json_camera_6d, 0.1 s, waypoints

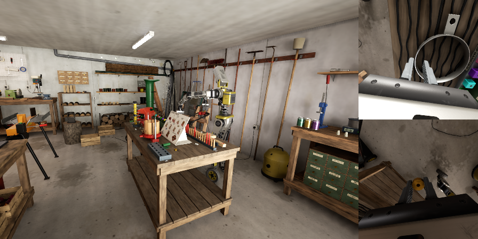R 422 -143 2750, -4 98 21, 100 3 4, 29. L 5 -16 2478, -3 98 22, -94 4 -34, 24. Base. Camera 1346, 3 -98 -21
{"right": {"position": [0.422, -0.143, 2.750], "rotation": [-0.032, -0.215, 0.976, 0.999, 0.028, 0.039], "gripper": 0.029}, "left": {"position": [0.005, -0.016, 2.478], "rotation": [0.340, 0.213, -0.916, -0.940, 0.045, -0.339], "gripper": 0.024}, "base": [0.000, 0.000, 0.000]}

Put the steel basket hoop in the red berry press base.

{"right": {"position": [0.422, -0.144, 2.750], "rotation": [-0.032, -0.214, 0.976, 0.999, 0.026, 0.039], "gripper": 0.000}, "left": {"position": [0.007, 0.006, 2.490], "rotation": [0.334, 0.213, -0.918, -0.942, 0.044, -0.332], "gripper": 0.024}, "base": [0.000, 0.000, 0.000]}
